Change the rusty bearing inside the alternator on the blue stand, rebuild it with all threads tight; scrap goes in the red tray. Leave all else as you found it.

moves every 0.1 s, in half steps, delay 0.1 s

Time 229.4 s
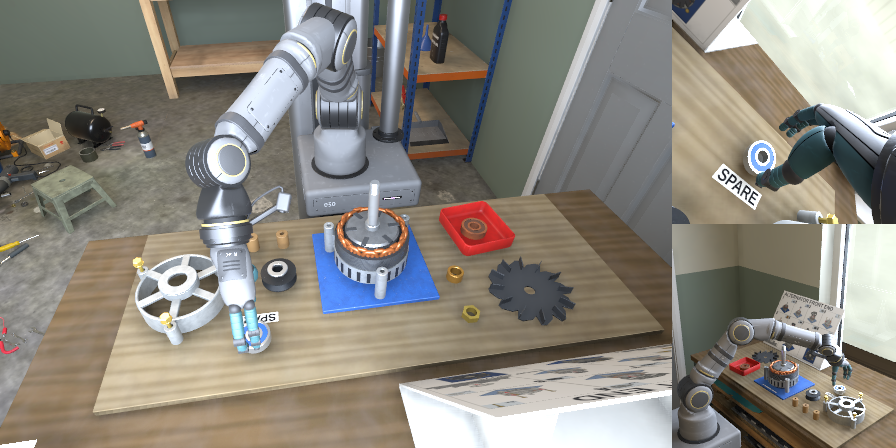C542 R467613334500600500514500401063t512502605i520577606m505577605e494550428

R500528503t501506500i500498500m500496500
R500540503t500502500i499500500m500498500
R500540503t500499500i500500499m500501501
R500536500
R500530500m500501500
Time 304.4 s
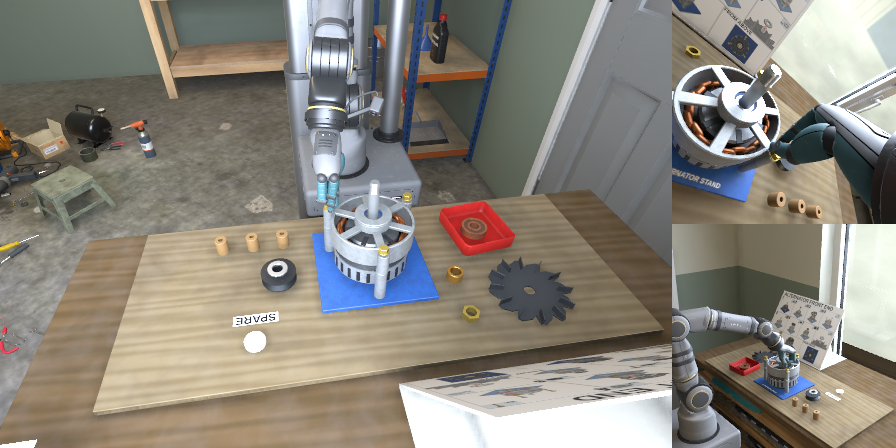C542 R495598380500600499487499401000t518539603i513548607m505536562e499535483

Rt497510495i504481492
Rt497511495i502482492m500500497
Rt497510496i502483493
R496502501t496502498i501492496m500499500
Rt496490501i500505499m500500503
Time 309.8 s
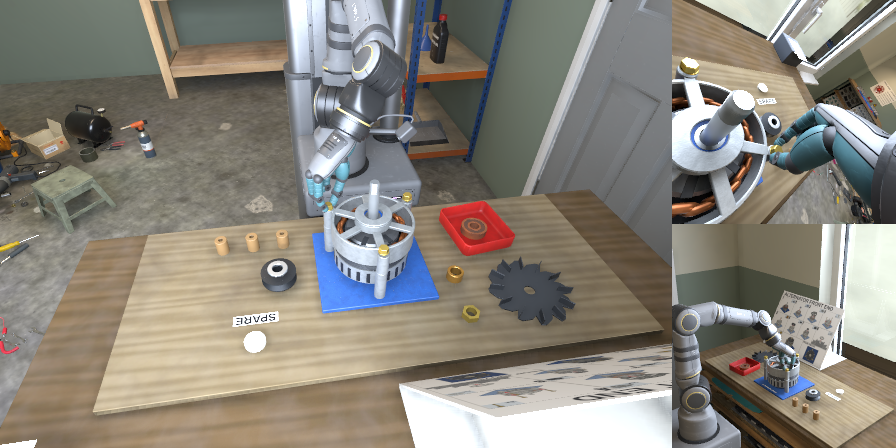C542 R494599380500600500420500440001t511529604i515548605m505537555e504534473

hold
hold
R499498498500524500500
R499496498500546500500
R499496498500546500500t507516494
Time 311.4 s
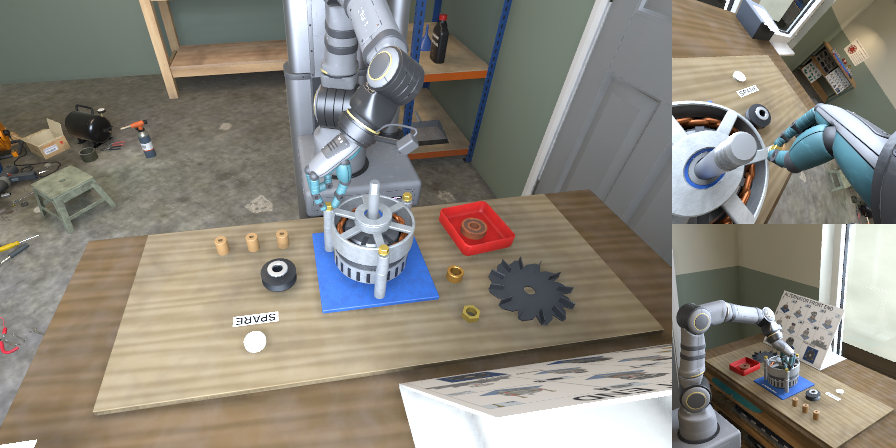C542 R494599379500600500404500473000t517532603i515549606m505538553e501534464

Rt500510496
Rt495505499i501486494
Rt495504499
R504500505
Rt496505498i503486494
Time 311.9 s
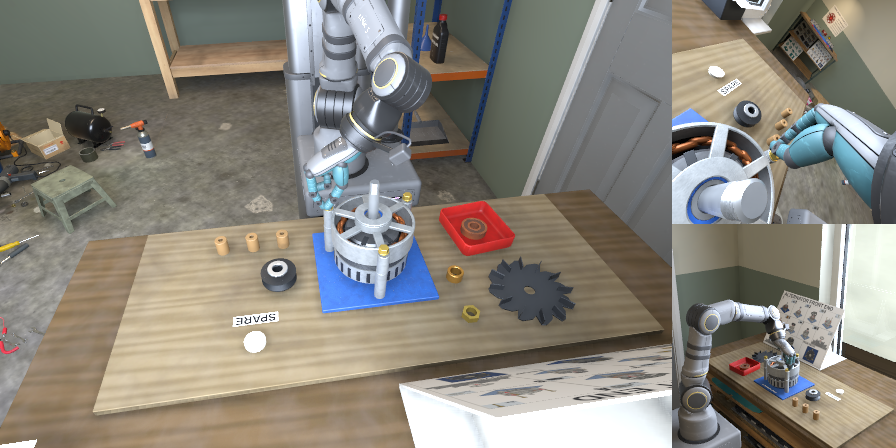C542 R493599379500600500400500494000t519539601i514545604m505537553e500535458

R501498502500500500500t495503499i502488496
Rt495499500i501492497
Rt494500500i499491496m500500501
Rt494498501i500494498m500500502
R500502503m500500503
R500500500500500500500t495500500
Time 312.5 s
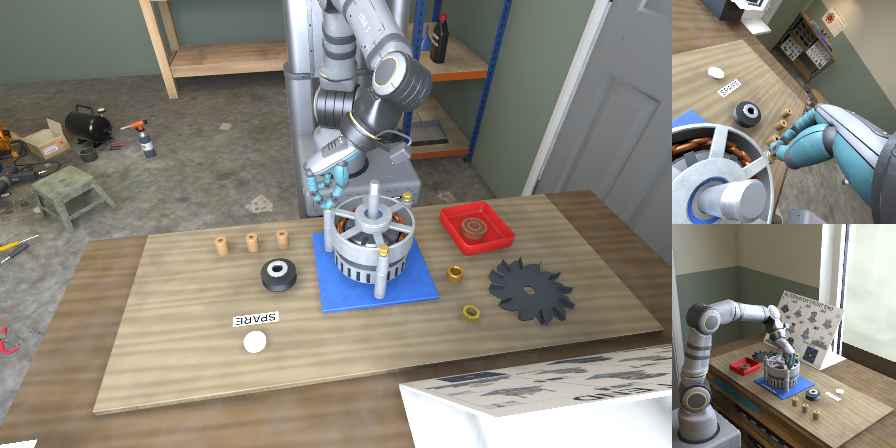C542 R493598379500600499400500494000t518537602i514544605m505537554e500535458

Rt495502500i501493498
Rt495500500i501495498
Rm500499501
R500500500500500500500t496501500i501494498
hold
Rt496502499i501493498
Rt496504498i501492497
Rt497504498i502491497m500500499
R500502503503492500500t497502499i501495498m500501500
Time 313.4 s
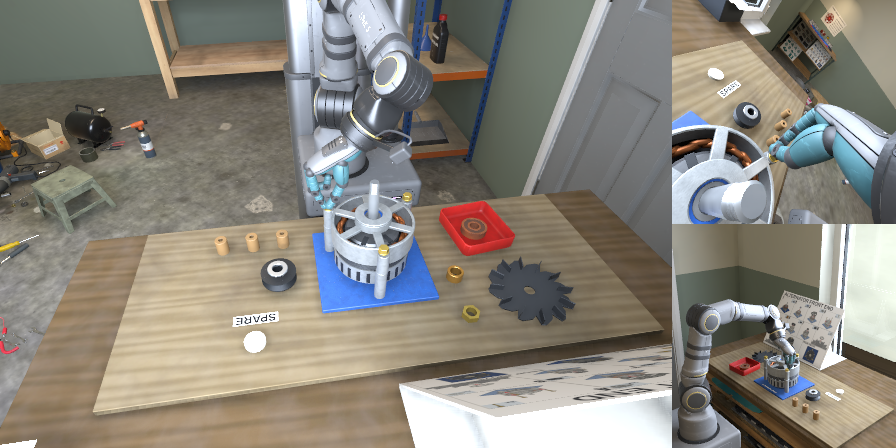C542 R493598379500600499400500494000t517536603i514544605m505537557e500535458

R502504506504484499500t496494501i500504500m500500503
R503504508504456499500t495486501i498512500m500500505
R503500508502426499500t495485502i498514501m500500505
R500498507502398499500t494485502i498513501m500500502
R498496504500384500500t497493501i499507500m500500501
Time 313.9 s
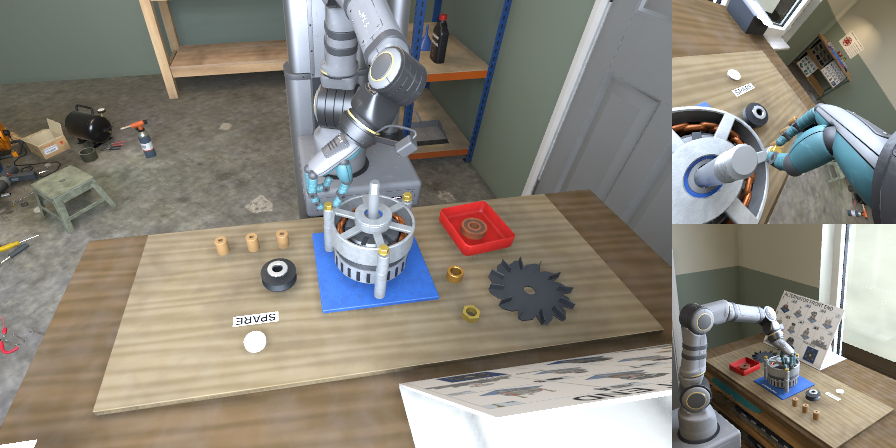C542 R494599380500600501405500468009t514524604i513555606m505537562e501534463

R498500501500380500500t499498500i500502500m500500501
R497504500497380500500t500501500i500499500
R499504498497406500500
R496500498497442500500
hold
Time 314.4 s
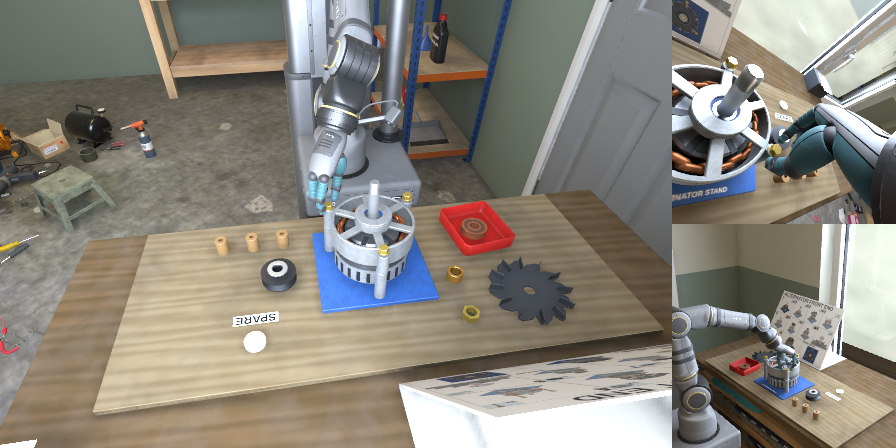C542 R494599380500600500454500411014t512521604i512558606m505537562e503535480

hold
hold
hold
R500502500500522500500
R500502500500544500500
R500502500500562500500
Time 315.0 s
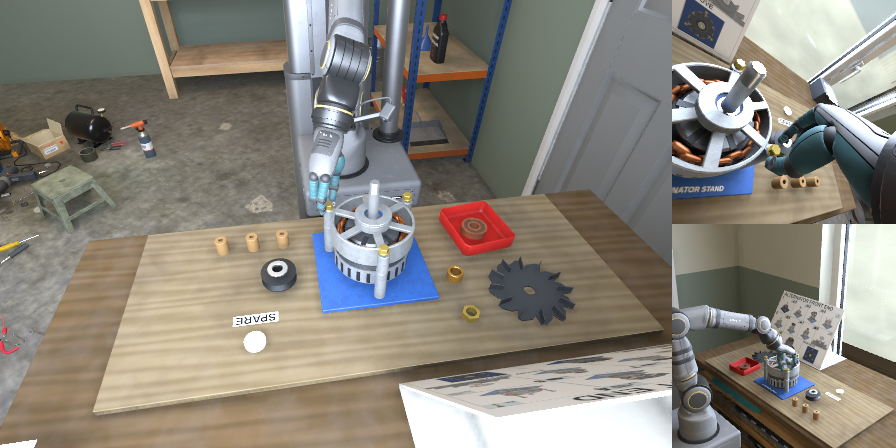C542 R493599380500600500458500409014t512521605i512558606m505537562e503535481

R502500499500566500500t500501500
R499500498500550500500
hold
hold
hold
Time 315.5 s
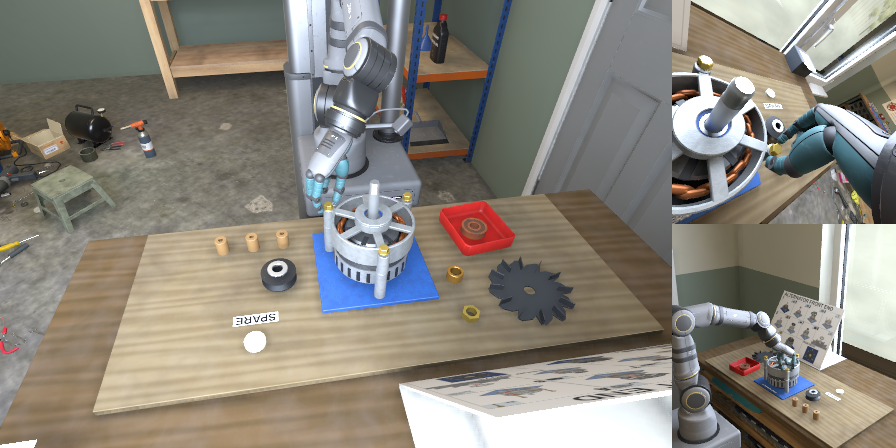C542 R494599380500600500428500430013t512522605i512558606m505537562e504534477

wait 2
R502500499501496502500t500505500i500494500
R502502496501492502500
Ri500494500
Rt500505500i501493500
Rt500504500i501494500
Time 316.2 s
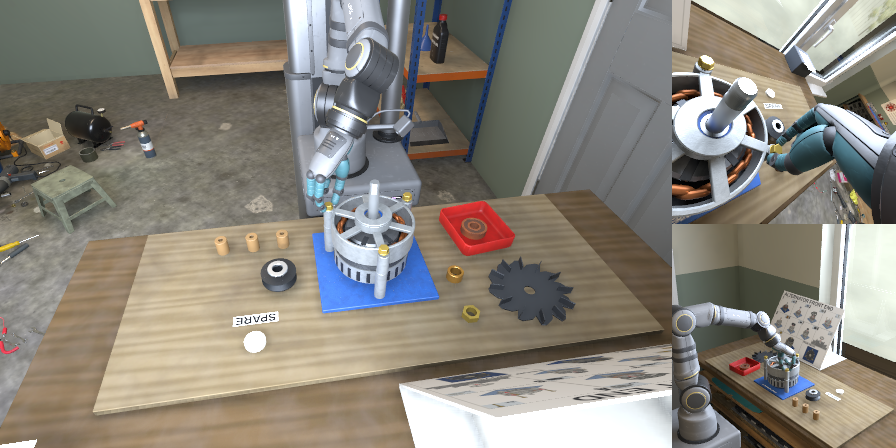C542 R494599380500600500429500429006t512526605i513553606m505537563e504534476

R500500500t500504500i500498500
R500500500500504500500t501503499i501494498
R500500500500508500500t501509496i502487495m500500498
R499500498500512500500t502515494i504481492m500500497
R500500500500516500500i503481492
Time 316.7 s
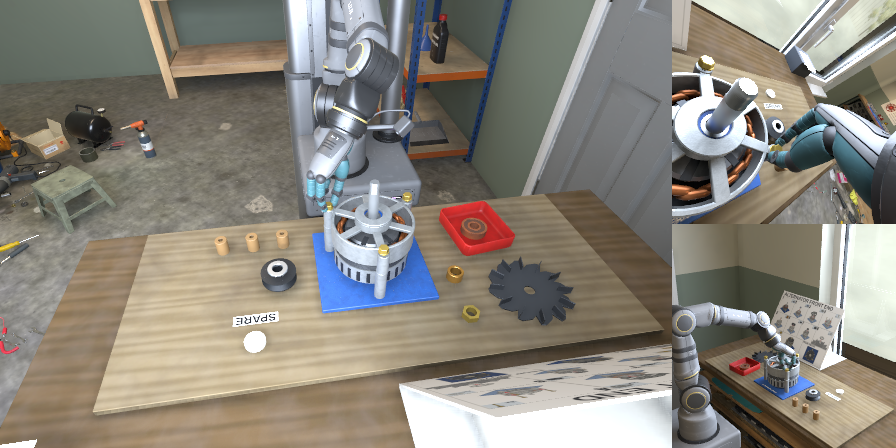C542 R494599380500600500429500430002t513529604i513550606m505537562e504534476

R500498500500526500500t501515495m500500497
R502498499500538500500m500500497
R500496500500554500500t502515494
R500496500500562500500m500500497
R498496501498548501500
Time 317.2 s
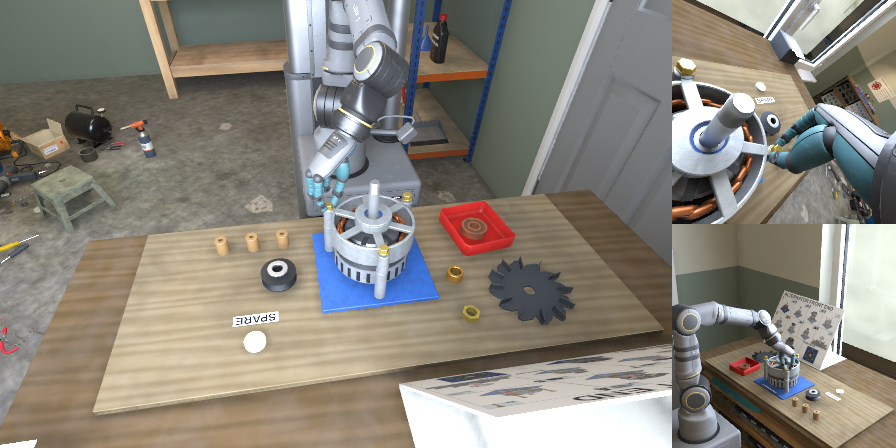C542 R494599380500600500416500445001t511529604i513549606m505537558e504534472

R498496501498530501500
Rt506516495m500500498
R501496502500504500500
hold
Rt506516494m500501498
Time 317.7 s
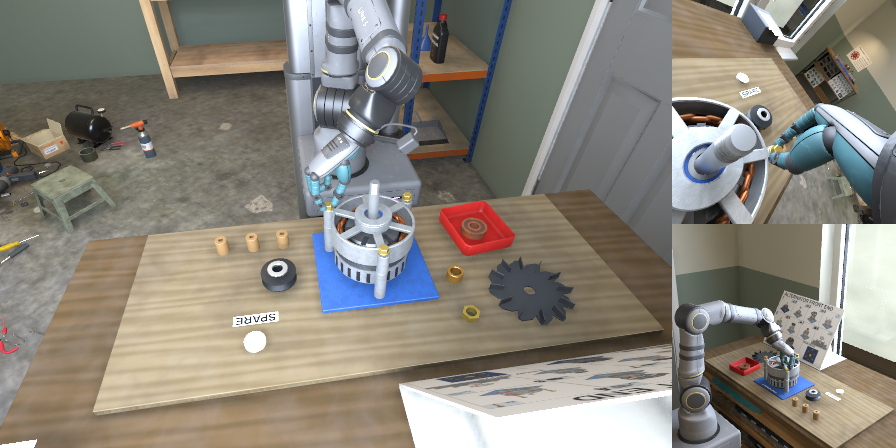C542 R494599380499600500406499465001t510529604i514549606m506537555e502534466

R498500501
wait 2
R500498500
Rt504510497i501490496
Rt501502500i500498500
R501496502t500499500i500501500
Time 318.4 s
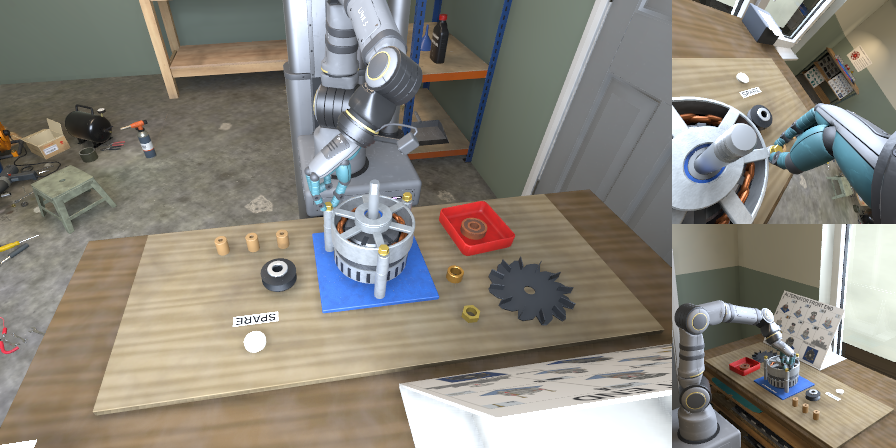C542 R494599380500600500406499465002t511529604i514549606m506538553e502534466

Rt500498500i500501500
Ri500501499
Rt500497500i500501500
Rt501495500i500506499m500499502
Ri499506499m500499503
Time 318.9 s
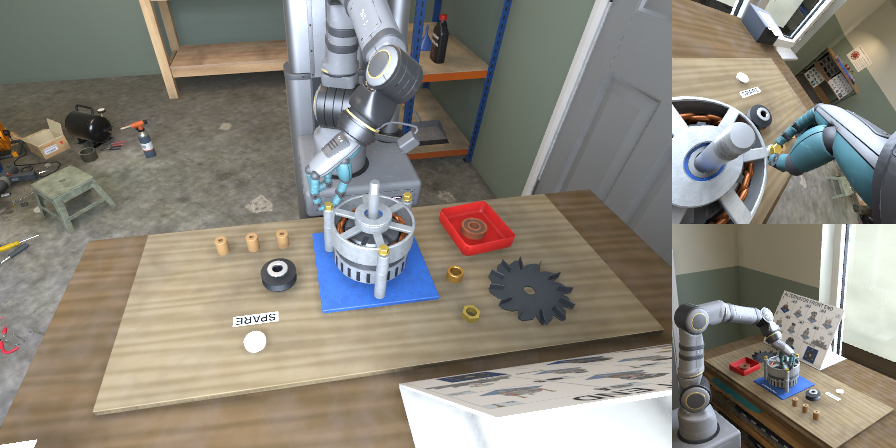C542 R494599380500600500406500465007t510526604i514553606m506538553e502534467

Rt502497500m500498506
Ri499501500m500499506
Rm500500505
Rm500500502
Rm500500502
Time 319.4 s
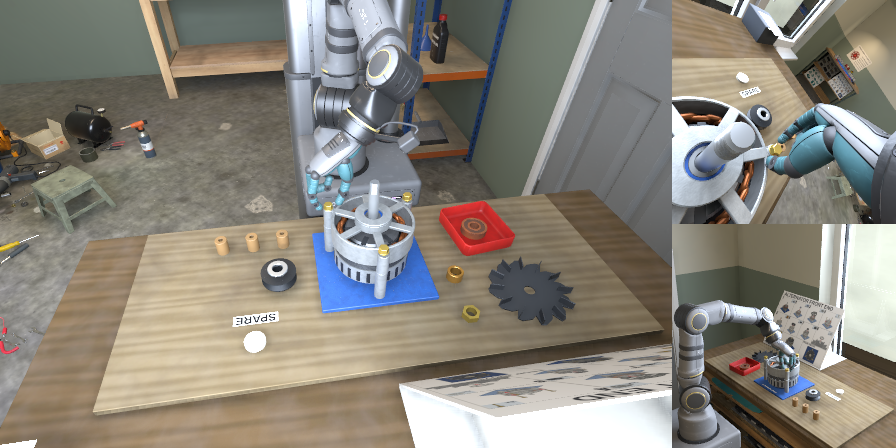C542 R494599380500600500406500465012t512522604i513557605m506536560e502534467

R499498498
R499490498m500500502
R499470498
R501444494500490500500
R509422486502464499500
R518412474502432499500
